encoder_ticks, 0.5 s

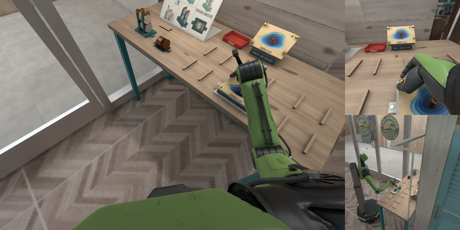R joints 20 28 105 -85 86, 601 -375 54, 55 16 -82, 28 -96 0, 8, tips 15 30 124, 16 62 125, 7 44 66, -10 42 59. Torso joints 659. Base. Head -8 58. Camera 118 -10 540, 53 -7 -85, -14 -99 0
2279,2371,3239,1084,3022,8,15,30,124,16,62,125,7,44,66,-10,42,59,659,0,0,2048,1956,2707

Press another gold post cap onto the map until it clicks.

2285,2376,3257,1059,3025,1,15,33,124,15,61,125,6,44,75,-10,41,66,659,0,0,2048,1956,2707
